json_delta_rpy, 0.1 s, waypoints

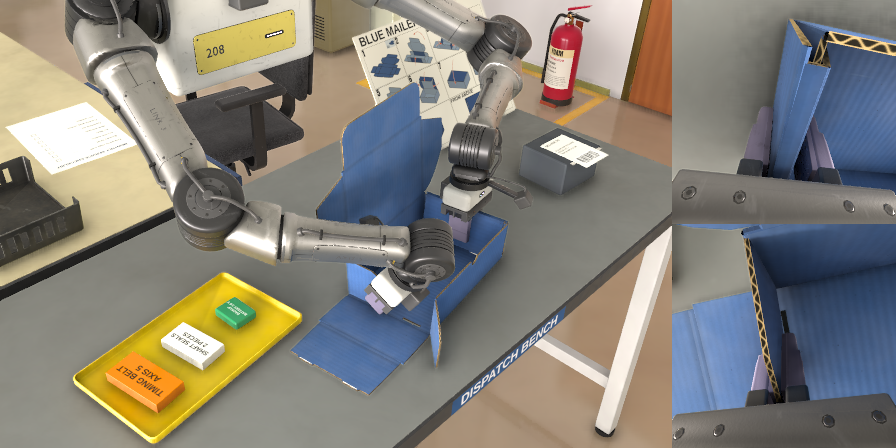R 482 -28 843, -51 -11 -85, -22 98 1, 2. L 445 211 857, 1 -3 -100, 24 -97 3, 22. Base. Camera 1162 -639 1648, -65 50 -58, 62 78 -2

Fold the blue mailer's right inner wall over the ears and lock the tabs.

{"right": {"position": {"x": -2.8, "y": -0.3, "z": -8.0}, "rotation": {"roll": 0.6, "pitch": 0.4, "yaw": -0.3}, "grip": 0.00}, "left": {"position": {"x": -4.0, "y": 11.8, "z": 0.8}, "rotation": {"roll": 1.6, "pitch": 0.8, "yaw": 0.0}, "grip": 0.10}, "base": {"forward": -0.6, "left": -0.1, "turn_left": 0.0}}
